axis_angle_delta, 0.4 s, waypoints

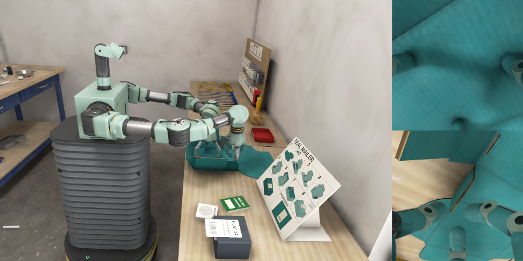R 665 -141 102, 9 18 -98, -2 98 18, 21, tips 0 -21 145, 15 8 145, -15 9 145. L 546 18 17, 0 0 -100, 0 100 0, 100, tips 0 58 146, 50 -29 146, -50 -29 146. Base. Camera 422 -1215 721, 4 91 -42, 100 -2 6

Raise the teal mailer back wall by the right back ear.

right position: 0.1 0.6 -1.7; rotation: 0.16 -0.99 0.01 0.7; gripper: 2.8; thumb: 0.0 0.0 0.2; index: 0.4 0.2 0.2; middle: -0.4 0.2 0.2
left position: -0.1 0.1 -1.8; rotation: 0.66 -0.70 0.28 0.1; gripper: 10.0; thumb: 0.0 0.0 0.0; index: 0.0 0.0 0.0; middle: 0.0 0.0 0.0
base: 0.0 0.0 0.0
